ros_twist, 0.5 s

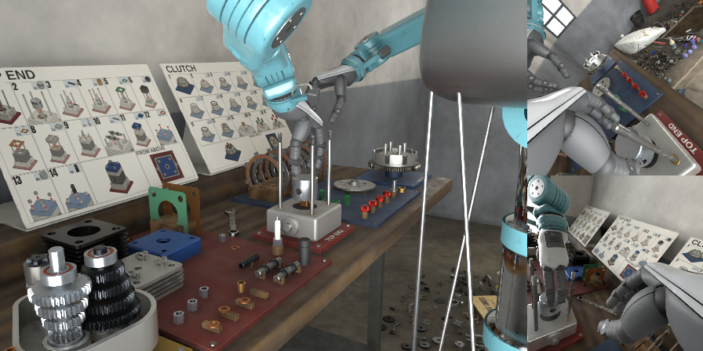R 515 -29 211, -32 39 -86, 52 84 19, 21, tips 15 29 125, 21 65 125, 4 65 125. L 410 109 135, 1 1 -100, -38 93 0, 60, tips 15 -9 124, 21 -84 125, 4 -84 125. Base. Camera -312 704 340, 80 -55 -23, -57 -82 -1

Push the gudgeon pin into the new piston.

right_twist: {linear: {x: 0.000, y: 0.000, z: 0.000}, angular: {x: 0.00, y: 0.00, z: 0.00}}
right_gripper: {position: 0.021}
right_thumb: {thumb_x: 0.000, thumb_y: 0.000, thumb_z: 0.000}
right_index: {index_x: 0.000, index_y: 0.000, index_z: 0.000}
right_middle: {middle_x: 0.000, middle_y: 0.000, middle_z: 0.000}
left_twist: {linear: {x: 0.000, y: 0.001, z: 0.001}, angular: {x: 0.00, y: 0.00, z: 0.00}}
left_gripper: {position: 0.066}
left_thumb: {thumb_x: 0.000, thumb_y: 0.037, thumb_z: -0.001}
left_index: {index_x: -0.010, index_y: -0.038, index_z: -0.001}
left_middle: {middle_x: 0.003, middle_y: 0.080, middle_z: -0.077}
cmd_vel: {linear: {x: 0.000, y: 0.000}, angular: {z: 0.000}}
